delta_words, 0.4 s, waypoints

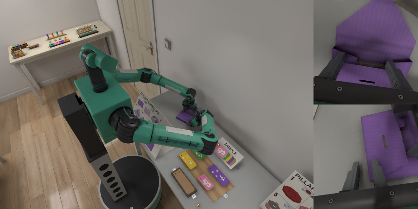R 157 1200 967, -51 78 37, 64 5 76, 23. L 169 1210 1078, -2 100 2, 76 3 -65, 80. Base. Camera 1234, -6 71 70, 100 8 0

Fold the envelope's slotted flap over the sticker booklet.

R right 3 down 5 away 4 tipaway 0 open 1 L left 1 down 9 near 1 tipnear 1 close 1 B500500500
